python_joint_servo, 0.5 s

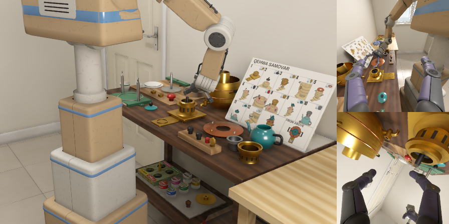R joints 39 45 -113 77 43 6 -54, 429 -218 923, 71 62 -34, -70 55 -45, 78, tips 0 -47 146, 0 47 147. L joints 53 40 -62 81 -65 51 111, 327 94 1144, -33 -93 -15, -94 34 1, 126, tips 0 75 146, 0 -74 147. Torso joints 678. Base. Camera -952 -1074 1392, 76 55 -34, 59 -81 1
right.servo_j([0.688, 0.793, -1.974, 1.341, 0.745, 0.111, -0.940])
right.gripper.move(0.078)
right.move_thumb(0.000, -0.047, 0.146)
right.move_index(0.000, 0.047, 0.147)
left.servo_j([0.926, 0.691, -1.084, 1.416, -1.128, 0.897, 1.937])
left.gripper.move(0.126)
left.move_thumb(0.000, 0.075, 0.146)
left.move_index(0.000, -0.074, 0.147)
torso.move(0.678)
base.move(0.000, 0.000, 0.000)

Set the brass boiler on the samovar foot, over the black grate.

right.servo_j([1.081, 0.802, -2.147, 1.563, 0.429, -0.302, -1.608])
right.move_index(0.000, 0.047, 0.146)
left.servo_j([0.924, 0.693, -1.079, 1.423, -1.127, 0.894, 1.941])
